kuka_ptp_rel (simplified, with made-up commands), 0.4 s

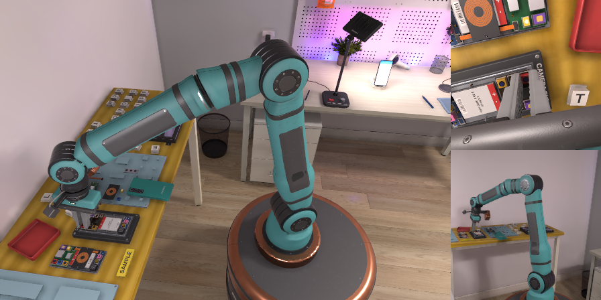R joints -34 8 105 4 59 111, 619 391 37, 8 12 -99, 98 19 11, 10. Camera 63 769 809, 24 -70 -67, -95 -32 0

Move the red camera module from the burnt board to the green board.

PTP_REL {A1 0.05, A2 -0.16, A3 -0.27, A4 -0.01, A5 0.43, A6 -0.02}
GRIP(7.6)
